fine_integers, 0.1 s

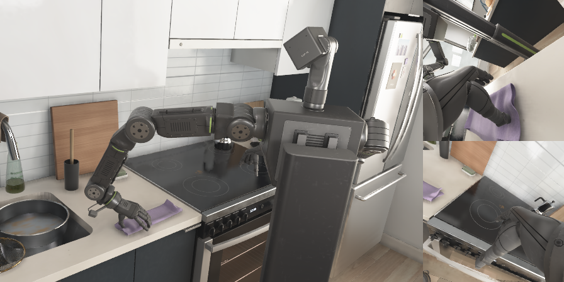R 403 120 1082, -10 14 -98, 78 63 1, 61, tips 12 -11 103, 13 89 104, 5 37 63, -8 34 55, -18 33 50. L 131 530 931, 32 -25 -91, 27 95 -17, 81, tips 14 6 103, 18 -89 104, 3 -90 105, -11 -90 103, -23 -88 86. Camera -1170 345 1739, 94 -4 -33, 0 -99 11
40270,11982,108206,-12839,-26934,-1217,6111,1246,-1093,10309,1264,8896,10381,534,3659,6267,-843,3355,5538,-1768,3316,4977,13112,52972,93059,3377,27483,-3051,8060,1361,638,10260,1751,-8901,10425,291,-8957,10550,-1088,-9043,10256,-2322,-8790,8569

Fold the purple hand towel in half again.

40266,11999,108204,-12840,-26936,-1214,6118,1252,-1092,10323,1261,8902,10409,536,3662,6275,-849,3428,5528,-1828,3320,4938,13151,53002,93418,3352,27499,-3100,8060,1597,665,10265,1743,-8904,10449,297,-8976,10547,-1081,-9044,10258,-2314,-8821,8580
